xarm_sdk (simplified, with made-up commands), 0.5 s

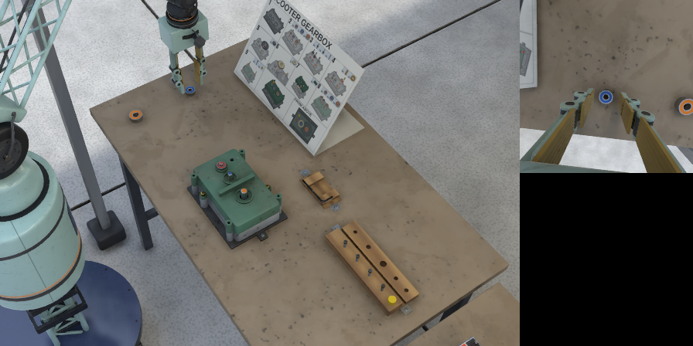R 644 210 57, -1 -1 -100, -100 0 1, 52. Camera 6 -1146 1547, 33 50 -80, 84 -55 0
arm.set_servo_cartesian([643.5, 210.4, 56.6, 179.4, -0.8, -90.0])
arm.set_gripper_position(250)

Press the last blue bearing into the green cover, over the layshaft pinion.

arm.set_servo_cartesian([644.5, 213.0, 53.3, 180.0, 0.1, -90.0])
